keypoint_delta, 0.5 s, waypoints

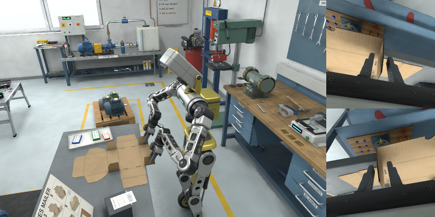R -164 963 1385, -44 89 -12, 25 0 -97, 31. L -107 962 1160, -44 89 -11, 24 0 -97, 30. Base. Camera 1007, -1 46 89, 100 3 0

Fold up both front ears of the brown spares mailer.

R499500500508499471493499530 L500500500493501529507500471 B500500500
